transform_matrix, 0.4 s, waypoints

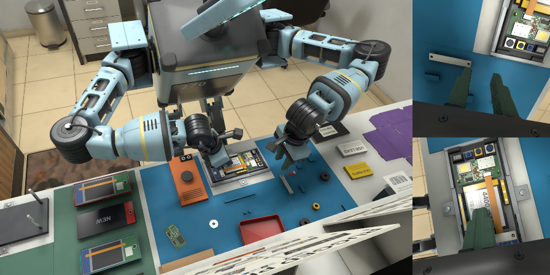R 418 -21 32, -1 50 -86, 100 3 0, 0. L 480 131 57, -3 -1 -100, -100 -2 3, 29. Base. Camera 882 -269 770, -60 22 -77, 30 95 4
right matrix: -0.022 1.000 -0.014 0.418 0.864 0.025 0.502 -0.021 0.502 -0.001 -0.865 0.032; gripper: 0.000
left matrix: 0.025 -0.999 -0.032 0.480 -1.000 -0.025 -0.015 0.131 0.014 0.032 -0.999 0.057; gripper: 0.029
base: 0.000 0.000 0.000

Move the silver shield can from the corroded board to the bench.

right matrix: -0.020 1.000 -0.022 0.417 0.866 0.028 0.500 -0.018 0.500 -0.009 -0.866 0.021; gripper: 0.001
left matrix: 0.027 -0.995 -0.098 0.445 -1.000 -0.025 -0.016 0.068 0.014 0.099 -0.995 0.051
